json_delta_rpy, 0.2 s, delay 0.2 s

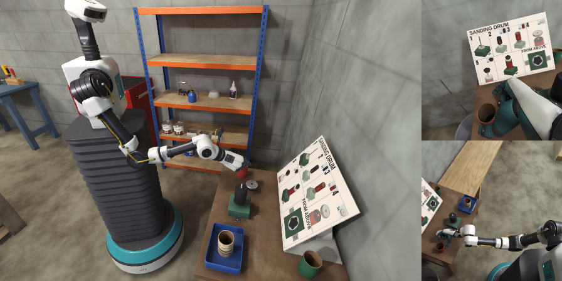R 626 -256 109, 53 52 -67, 70 -71 0, 52, tips 15 1 124, 15 93 125, 6 44 74, -10 40 66, -22 39 59. Base. Camera 355 -982 717, 13 83 -54, 99 -16 -1

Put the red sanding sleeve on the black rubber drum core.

{"arm": {"position": {"x": 2.6, "y": 2.5, "z": -10.2}}}
